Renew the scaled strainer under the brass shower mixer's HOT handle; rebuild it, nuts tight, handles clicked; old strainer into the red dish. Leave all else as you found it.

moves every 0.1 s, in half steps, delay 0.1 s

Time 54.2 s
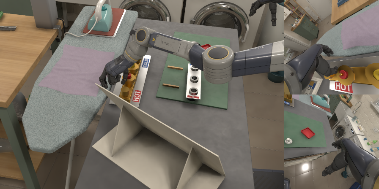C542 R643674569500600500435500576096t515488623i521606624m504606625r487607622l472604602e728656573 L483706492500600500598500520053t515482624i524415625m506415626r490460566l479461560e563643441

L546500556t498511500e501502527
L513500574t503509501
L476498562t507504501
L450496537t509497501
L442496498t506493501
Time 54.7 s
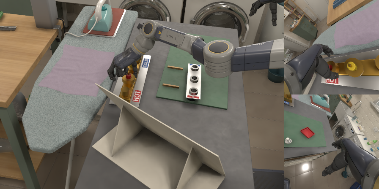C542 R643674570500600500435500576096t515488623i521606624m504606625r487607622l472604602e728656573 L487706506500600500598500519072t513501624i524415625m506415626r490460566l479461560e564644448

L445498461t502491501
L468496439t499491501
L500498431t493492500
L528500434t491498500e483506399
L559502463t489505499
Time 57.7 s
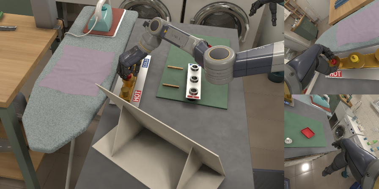C542 R643674570500600500435500576096t515488623i521606624m504606625r487607622l472604602e728656573 L494702502500600500598500519025t515477625i524436626m506438626r490460566l479461560e562643439

Lt500493499i500506500m500501499
Lt500493500i500506500
Lt500495499i499502499m500504498
Lt501489497i498505498m499509498r500500498l500500498
Lt502484494i498508496m499511496r500500497
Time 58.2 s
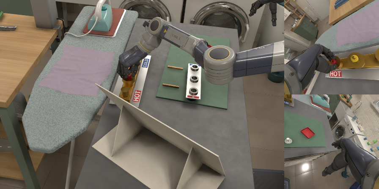C542 R643674570500600500435500576096t515488623i521606624m504606625r487607622l472604602e728656573 L494702502500600500598500519016t515471625i524440626m507440626r490460566l479461560e562643439

Lt502485495m499509496l501500497
Li499508497r500500497
Lm500508497r500500497l501499497
Li498507498m500507497r500500497
L503486500
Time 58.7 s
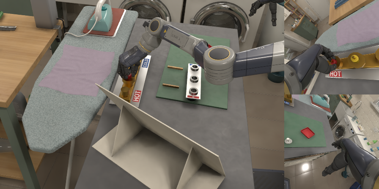C542 R643674570500600500435500576096t515488623i521606624m504606625r487607622l472604602e728656573 L494702502500600500598500519014t515470624i524441625m506442626r491460561l479460555e562643439

L503472500t501486496r500500497l500500498
L504460499e494476503
L506452497
L516450490500504500500t501485496i499508497m500508497r499499498l500499498
L529460475500512500500t501483495i499509497m500509496
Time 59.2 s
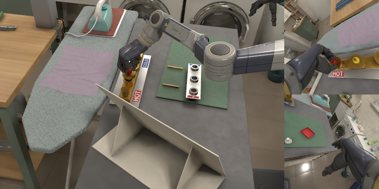C542 R643674570500600500435500576096t515488623i521606624m504606625r487607622l472604602e728656573 L494693502500600500598500518014t515470624i524440625m506442626r491460558l479460553e562639438

L553482451500526500500t501481494i498510497m500510496l500499499
L575506430500536500500t501480493i498510496r500498499l500499499e519516381
L583522425500540500500m499510495e533518373
L579532432500538497500e540522392
L554548456500526497500e534528431
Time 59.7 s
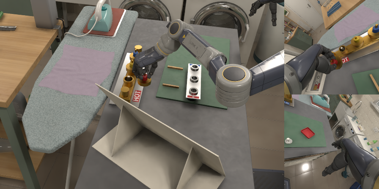C542 R643674570500600500435500576096t515488623i521606624m504606625r487607622l472604602e728656573 L511693487499600500600501490013t515470624i524441625m506442626r490458556l478458551e566640413

L529564481500514500500e520534475
L510572496e511536497
L503568500e507534507
L503550500
L503532497
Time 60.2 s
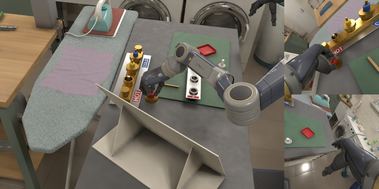C542 R643674570500600500435500576096t515488623i521606624m504606625r487607622l472604602e728656573 L516711483500600500598500481013t515470624i524441625m506442625r490457556l478458551e572649404

L503516497500500500500
hold
L503498500
hold
Lt500485496i498508498m500507497
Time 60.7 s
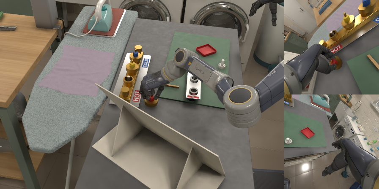C542 R643674570500600500435500576096t515488623i521606624m504606625r487607622l472604602e728656573 L516714483500600500598500481013t515470624i524441625m506443625r490457556l478458551e572651404

Lt500495499i499503499m500502499
Lt500501500i500499500m500499500
Lt500502500i500498500m500498500
Lt500503500i500497500m500497500
Lt500504500i500496500m500496500
Li500494500m500492500r500500503l500501504
Lt500501500r500501504l500501503
